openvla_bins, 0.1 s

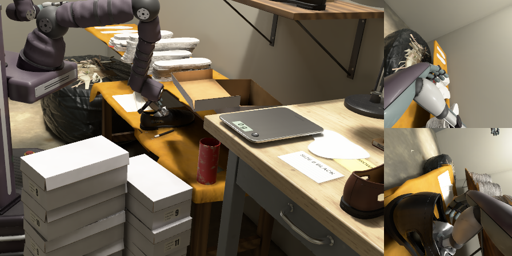R -142 -71 2109, 38 55 74, -57 -49 66, 51, tips 13 9 140, 21 75 141, 4 75 140, -13 76 136, -27 78 121. L -602 -587 2268, 95 -22 24, 26 7 -96, 114, tips 15 24 137, 21 -109 141, 4 -109 141, -13 -110 136, -28 -111 118. Camera 829, 8 -92 -40

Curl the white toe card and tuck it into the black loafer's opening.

126 125 125 127 127 129 136 128 128 128 128 128 128 128 128 128 128 128 128 128 128 128 128 128 128 128 128 128 255 128 128 128 128 128 128 128 128 128 128 128 128 128 128 128
